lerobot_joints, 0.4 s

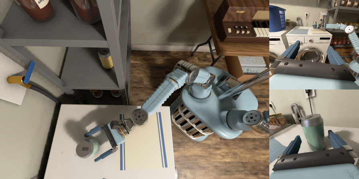R joints 1 34 2 62 75 -17 86, 817 -347 60, 96 -24 -12, -25 -97 0, 94. L joints 20 -24 -16 113 64 85 71, 352 300 109, 60 -79 -7, -79 -59 -13, 94. Torso joints 247. Camera 689 -245 645, -27 -26 -93, -72 69 1
{"right_j1.pos": 1.0, "right_j2.pos": 34.0, "right_j3.pos": 2.1, "right_j4.pos": 62.0, "right_j5.pos": 74.6, "right_j6.pos": -17.1, "right_j7.pos": 85.9, "right_grip.pos": 100, "left_j1.pos": 20.0, "left_j2.pos": -23.6, "left_j3.pos": -16.2, "left_j4.pos": 112.7, "left_j5.pos": 63.9, "left_j6.pos": 85.2, "left_j7.pos": 71.4, "left_grip.pos": 100, "t1.pos": 247.4}

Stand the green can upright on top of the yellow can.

{"right_j1.pos": 3.2, "right_j2.pos": 41.9, "right_j3.pos": 5.0, "right_j4.pos": 48.5, "right_j5.pos": 90.7, "right_j6.pos": -16.1, "right_j7.pos": 67.0, "right_grip.pos": 100, "left_j1.pos": 20.0, "left_j2.pos": -23.6, "left_j3.pos": -16.2, "left_j4.pos": 112.7, "left_j5.pos": 63.9, "left_j6.pos": 85.3, "left_j7.pos": 71.4, "left_grip.pos": 100, "t1.pos": 247.4}
